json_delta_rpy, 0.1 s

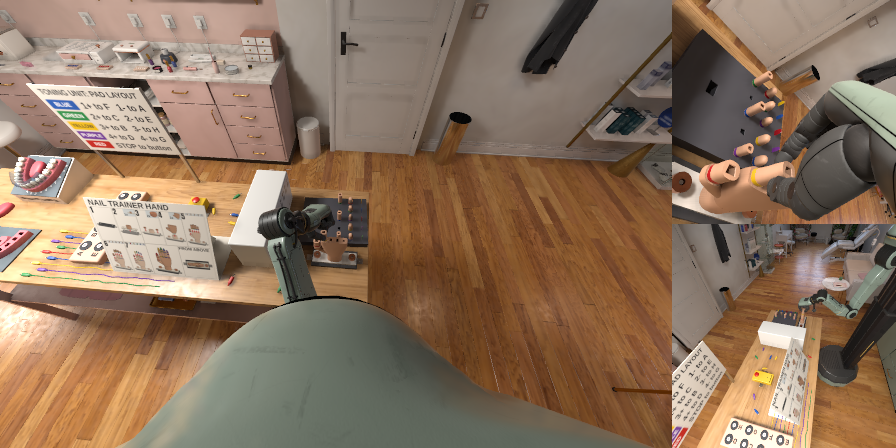R 543 -11 1038, -8 -32 -94, 91 -40 6, 2, tips 18 41 148, 21 72 149, 8 53 77, -13 51 67. Base. Head -6 55. Camera 98 -7 1723, 57 -6 -82, -10 -99 0

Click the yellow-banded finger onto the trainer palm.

{"arm": {"position": {"x": 0.1, "y": -0.1, "z": 2.1}, "rotation": {"roll": 0.0, "pitch": 0.1, "yaw": 0.5}, "grip": 0.00}}
